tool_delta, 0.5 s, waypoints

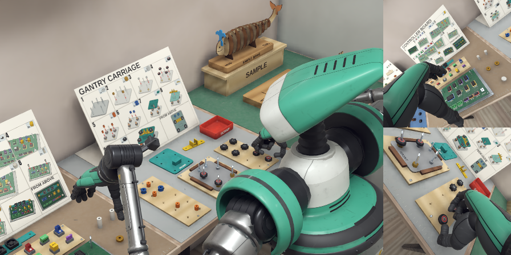R 240 1202 1723, -2 100 1, -94 -2 33, 18, tips 17 24 106, 17 70 108, 6 44 74, -10 41 66, -21 39 60. L -216 949 1169, 0 100 0, 73 0 -68, 96, tips 15 12 123, 21 -106 124, 4 -106 125, -13 -107 122, -28 -104 102. Base. Camera 2065, -1 53 85, 100 1 0

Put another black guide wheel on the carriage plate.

R500500520499499501500t500500500i500499500m500500500r500500500l500500500 L500500500 B500500500
